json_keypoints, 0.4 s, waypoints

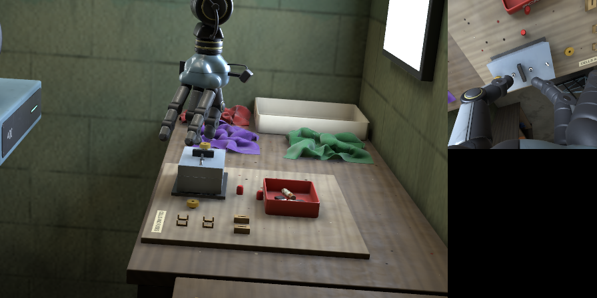R 508 340 938, 1 1 -100, -46 -89 -1, 36, tips 0 -30 175, 30 125 157, 0 29 178, -30 124 157. Camera 444 -1261 1326, 7 96 -26, 100 -5 7
{"arm": {"points": [507.3, 339.1, 1057.7, 521.1, 365.0, 938.0, 495.2, 315.6, 937.3], "thumb": [0.0, -30.4, 175.3], "index": [30.3, 124.9, 156.8], "middle": [0.0, 28.6, 178.3], "ring": [-30.3, 124.3, 156.9]}}

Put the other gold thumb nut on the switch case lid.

{"arm": {"points": [496.5, 254.4, 1053.1, 492.2, 282.3, 933.2, 502.7, 227.7, 933.0], "thumb": [0.0, -30.5, 175.3], "index": [30.3, 124.8, 156.9], "middle": [0.0, 28.2, 178.2], "ring": [-30.3, 124.4, 156.8]}}
